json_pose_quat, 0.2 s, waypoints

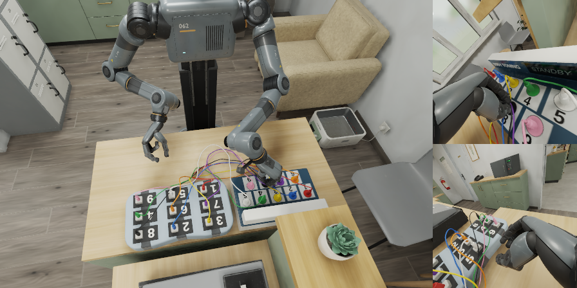R 482 -222 144, 69 32 -65, 30 -94 -15, 24, tips 17 27 124, 25 67 124, 6 67 125, -13 40 67. L 636 173 99, 0 2 -100, -52 -85 -1, 1, tips 17 -39 123, 24 -56 125, 6 -57 125, -14 -42 56. Base. Camera 967 -110 945, -53 12 -84, 18 98 3
{"right": {"position": [0.482, -0.222, 0.144], "rotation": [0.132, -0.903, -0.106, -0.396], "gripper": 0.024, "thumb": [0.017, 0.027, 0.124], "index": [0.025, 0.067, 0.124], "middle": [0.006, 0.067, 0.125], "ring": [-0.013, 0.040, 0.067]}, "left": {"position": [0.636, 0.173, 0.099], "rotation": [0.007, -0.963, 0.270, 0.002], "gripper": 0.001, "thumb": [0.017, -0.039, 0.123], "index": [0.024, -0.056, 0.125], "middle": [0.006, -0.057, 0.125], "ring": [-0.014, -0.042, 0.056]}, "base": [0.000, 0.000, 0.000]}

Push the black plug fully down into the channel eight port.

{"right": {"gripper": 0.023}, "left": {"position": [0.636, 0.172, 0.097], "rotation": [0.006, -0.963, 0.270, 0.003], "gripper": 0.000, "thumb": [0.022, -0.072, 0.106], "index": [0.022, -0.037, 0.116], "middle": [0.006, -0.040, 0.116], "ring": [-0.013, -0.042, 0.057]}}
